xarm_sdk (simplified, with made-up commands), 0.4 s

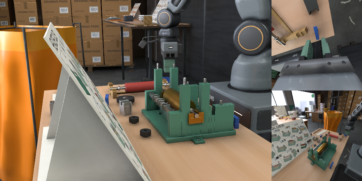R 269 -234 63, 0 0 -100, -22 -98 0, 28. Base. Camera 675 927 297, -22 -94 -25, -97 23 -3
arm.set_servo_cartesian([269.4, -234.5, 62.6, -179.8, 0.0, -12.6])
arm.set_gripper_position(255)
base.move(0.0, 0.0, 0.0)

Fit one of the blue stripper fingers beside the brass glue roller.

arm.set_servo_cartesian([270.6, -237.4, 44.7, -180.3, 0.1, -12.5])
